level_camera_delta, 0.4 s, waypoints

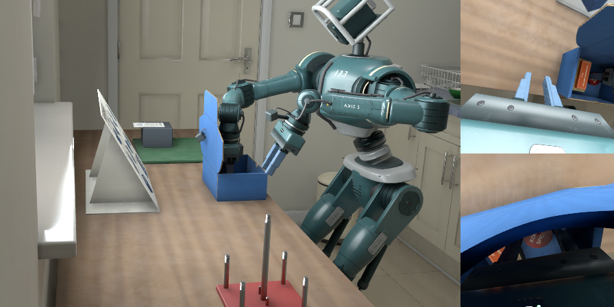R 12 559 1873, 0 100 1, -22 -1 98, 64. L 121 448 1629, -47 88 1, -23 -13 96, 26. Base. Camera 1376, 1 25 97, 100 -4 0

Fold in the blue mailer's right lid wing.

R501491500500500500508 B500500500
